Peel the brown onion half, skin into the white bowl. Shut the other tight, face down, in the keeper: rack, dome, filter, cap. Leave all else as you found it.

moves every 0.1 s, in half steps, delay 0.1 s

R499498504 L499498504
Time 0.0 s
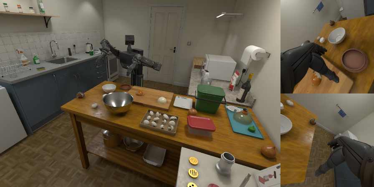C528 R385616654500600500427500431081t513490603i518589604m503590605r489590602l476588586e380565744 L476629614500600500573500569080t513510603i518411604m503410605r489410602l476412586e556617656

R499494504 L499494504
R499482504e500486498 L499482504e500484500
R502466502e500468498 L500464502e500466500
R502446502e500450498 L500446502e498450498
R501434504e502442498 L501432504e497442495
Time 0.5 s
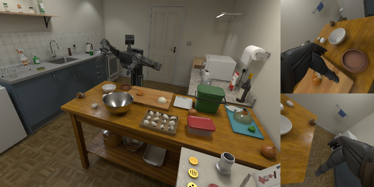C528 R385614654500600500428500431081t513490603i518589604m503590605r489590602l476588586e380563744 L476626614500600500573500569080t513510603i518411604m503410605r489410602l476412586e556615656

R499432504e502442498 L501432504e497440495
R499436504e502444498 L499436504e498440498
R499442504e500446498 L500440502e498442498
R499446504e500446498 L500444502e500446500
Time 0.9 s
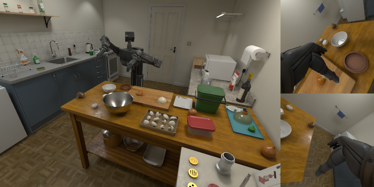C528 R385603654500600500428500431081t513490603i518589604m503590605r489590602l476588586e381553744 L476616614500600500573500569080t513510603i518411604m503410605r489410602l476412586e556605655

R499444504e500446498 L502444502e500446500
R499448504e501448496 L501448504e502446502
R501458504e499452496 L501458504e503450505
hold
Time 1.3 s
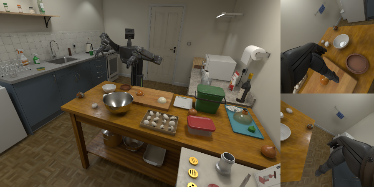C528 R385594654500600500428500431081t513490603i518589604m503590605r489590602l476588586e381544744 L476607614500600500573500569080t513510603i518411604m503410605r489410602l476412586e556596655

hold
R500498502
hold
hold
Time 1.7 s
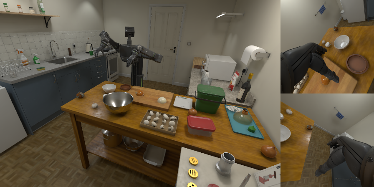C528 R385592654500600500427500431081t513490603i518589604m503590605r489590602l476588586e380540744 L476604614500600500573500569080t513510603i518411604m503410605r489410602l476412586e556592656

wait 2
L499498504
L497500504500502500500
L493502503498506502500
L489506505498510502500
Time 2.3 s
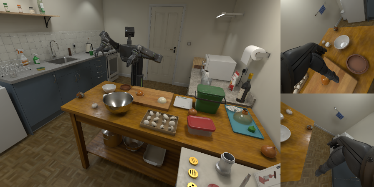C528 R386591654500600500428500431081t513490603i518589604m503590605r489590602l476588586e380540744 L476604614500600500573500569080t513510603i518411604m503410605r489410602l476412586e556592656

L485510506498514502500e496510497
L481514507497518504500e495516495
L475514508495522505500e491520493
L470518510495528505500e491520493
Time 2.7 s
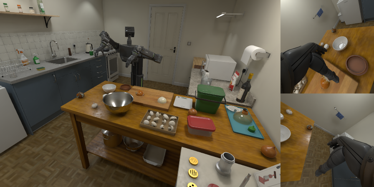C528 R386591654500600500428500431081t513490603i518589604m503590605r489590602l476588586e380540744 L474606614499600499577502563080t513510603i518411604m503410605r489410602l476412586e556593656

L464518513493532507500e487522490
L457520516491536507500e486524488
L451522517489538508500e482526485
L445522520486542510500e482524485
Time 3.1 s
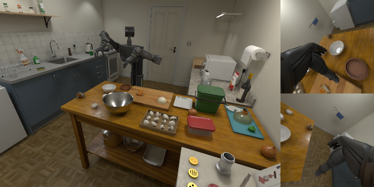C528 R386591654500600500428500431081t513490603i518589604m503590605r489590602l476588586e380540744 L468609616495600496587506549080t513510603i518411604m503410605r489410602l476412586e554597654

L438522523486544512500e478524483
L434520527484548514500e475524480
L429518530480550515500e469520477
L424514534478550515500e467518475
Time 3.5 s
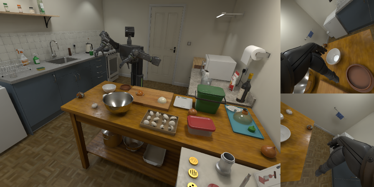C528 R385591654500600500428500431081t513490603i518589604m503590605r489590602l476588586e380540744 L458613619488599490596515525080t513510603i518411604m503410605r489410602l476412586e551601651

L422512537475550517500e465516475
L420508539473550518500e462512472
L421506541469552518500e462508472
L423504544467550518500e462504472
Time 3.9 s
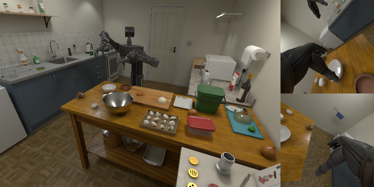C528 R385591654500600500428500431081t513490603i518589604m503590605r489590602l476588586e380540744 L445615624475595483597524494080t513510603i518411604m503410605r489410602l476412586e545603647

L425502544467548518500e462498472
L429502544467546518500e465498475
L435500543465544517500e465488475
L439500542465542517500e467484477
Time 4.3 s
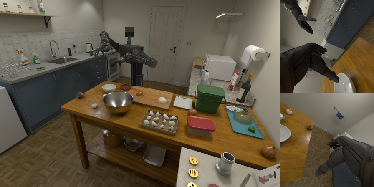C528 R385591654500600500428500431081t513490603i518589604m503590605r489590602l476588586e380540744 L432616630461588474588529463080t513510603i518411604m503410605r489410602l476412586e539603643

L446500539463538517500e471482480
L453500534465534515500e470478482
L459500531466530513500e478472483
L466500525468528512500e478474485
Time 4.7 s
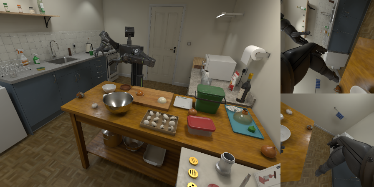C528 R385591654500600500427500431081t513490603i518589604m503590605r489590602l476588586e380539744 L421616636445577467573525436080t513510603i518411604m503410605r489410602l476412586e533599638

L473502520468524512500e484470488
L477502517470520510500e485474490
L482502514473518508500e489476492
L486502510475516506500e491478493
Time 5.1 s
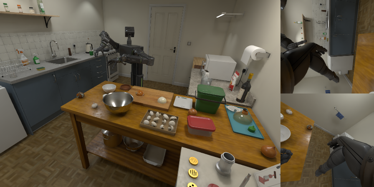C528 R385591654500600500428500431081t513490603i518589604m503590605r489590602l476588586e380540744 L416616639436567463563518424080t513510603i518411604m503410605r489410602l476412586e531595637

L491500507479512507500e493476495
L493500505481510505500e495478495
L495500503485508504500
L495500503488506502500
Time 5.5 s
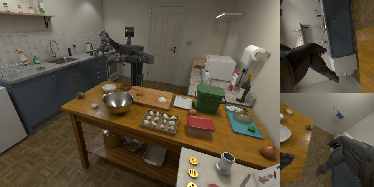C528 R385591654500600500428500431081t513490603i518589604m503590605r489590602l476588586e380540744 L414616639431560459556509418080t513510603i518411604m503410605r489410602l476412586e530591636

L497500504492504503500e494494497
L497498504494502501500
L499498504
hold
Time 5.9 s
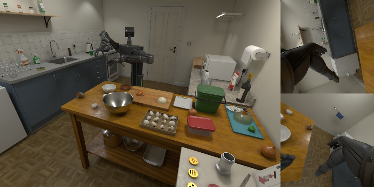C528 R385591654500600500428500431081t513490603i518589604m503590605r489590602l476588586e380540744 L413616639428556458554505416080t513510603i518411604m503410605r489410602l476412586e530590636

hold
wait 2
L501498506
hold
hold
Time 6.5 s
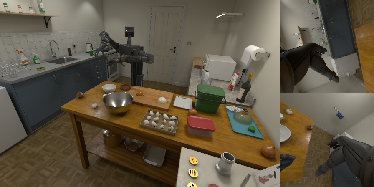C528 R385591654500600500428500431081t513490603i518589604m503590605r489590602l476588586e380540744 L413616639429556458554505416080t513510603i518411604m503410605r489410602l476412586e530589636

hold
L499498504
B500502501
B500506503
B500513505
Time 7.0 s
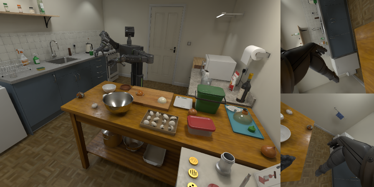C528 R386591654500600500428500431081t513490603i518589604m503590605r489590602l476588586e381540743 L414616639429556458554505416080t513510603i518411604m503410605r489410602l476412586e530589636

B500519508
B500526511
B501531514
B501537516
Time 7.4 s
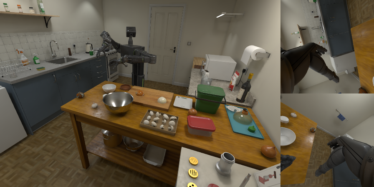C528 R396591644500600500430500429081t513490603i518589604m503590605r489590602l476588586e388540733 L424616630430556455556505417080t513510603i518411604m503410605r489410602l476412586e541589630

B500542518
B500547520
B500552522
B500556524
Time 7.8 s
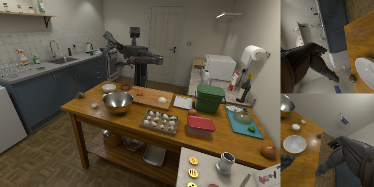C528 R412591629500600500433500426081t513490603i518589604m503590605r489590602l476588586e398540720 L441616616432556452560505420080t513510603i518411604m503410605r489410602l476412586e555589623

B500559525
B500562527
B500564528
B499566529
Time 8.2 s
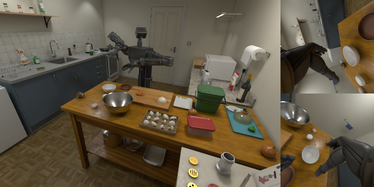C528 R439591607500600500439500421081t513490603i518589604m503590605r489590602l476588586e418540697 L469616597436556447566505425080t513510603i518411604m503410605r489410602l476412586e581589612

B499567529
B500568529
B500568529
B500567529
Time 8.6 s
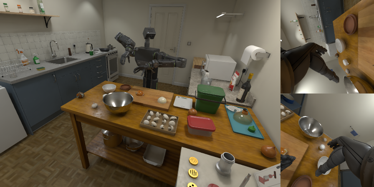C528 R471591585500600500446500416081t513490603i518589604m503590605r489590602l476588586e442540674 L502616577440556442572505431080t513510603i518411604m503410605r489410602l476412586e612589602

B499566528
B500565528
B500562527
B500559526
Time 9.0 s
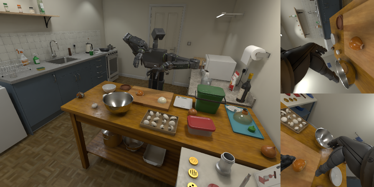C528 R504591566500600500453500412081t513490603i518589604m503590605r489590602l476588586e468540652 L535616561445556438577505437080t513510603i518411604m503410605r489410602l476412586e643589594

B500555524
B500552522
B500547520
B500543518
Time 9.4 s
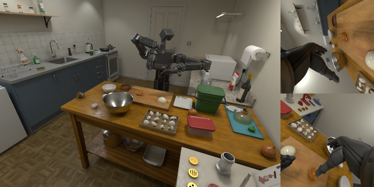C528 R532591552500600500459500409081t513490603i518589604m503590605r489590602l476588586e491540635 L564616549450556434581505442080t513510603i518411604m503410605r489410602l476412586e670589590

B500537516
B500532514
B500525511
B501519508
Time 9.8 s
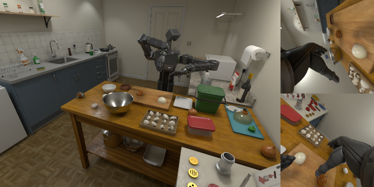C528 R552591544500600500463500407081t513490603i518589604m503590605r489590602l476588586e508540625 L583616543452556432584505446080t513510603i518411604m503410605r489410602l476412586e688589588

B501513505
B500507503
hold
hold
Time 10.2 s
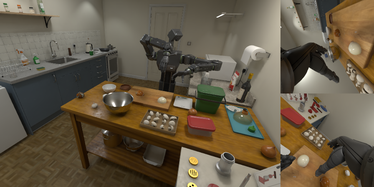C528 R557591542500600500464500407081t513490603i518589604m503590605r489590602l476588586e514540621 L589616541453556431584505447080t513510603i518411604m503410605r489410602l476412586e695589587

hold
hold
hold
E497501
